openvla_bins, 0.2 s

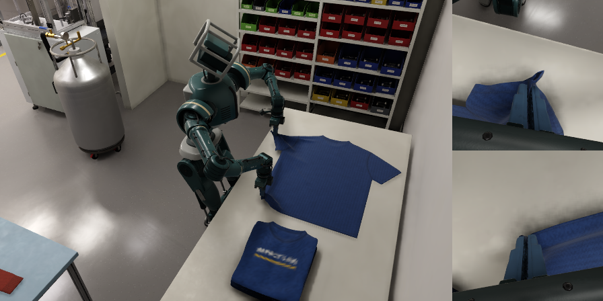R 179 208 1819, 2 77 63, 43 -58 69, 4. L 288 -103 2155, 3 78 62, 42 -58 70, 4. Base. Camera 2156, -3 -78 -63

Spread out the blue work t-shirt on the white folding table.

128 128 128 128 128 128 4 128 128 128 128 128 128 5 121 128 128
